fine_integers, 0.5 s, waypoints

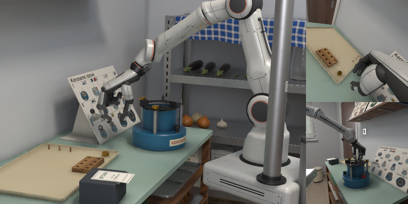R 606 194 139, -3 3 -100, 71 70 0, 31, tips 22 40 176, 34 92 178, 9 92 178, -14 57 93, -31 55 84. Base. Camera -789 1433 607, 68 -70 -21, -72 -70 2
60601,19413,13891,-12045,-28630,-292,3106,2171,3998,17641,3410,9231,17768,874,9237,17792,-1405,5727,9349,-3066,5535,8437,0,0,0

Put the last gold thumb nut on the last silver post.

58983,25785,5790,-6244,-30265,-289,3129,2153,3985,17639,3411,9225,17770,873,9231,17796,-1411,5738,9321,-3004,5559,8422,16,-1,3
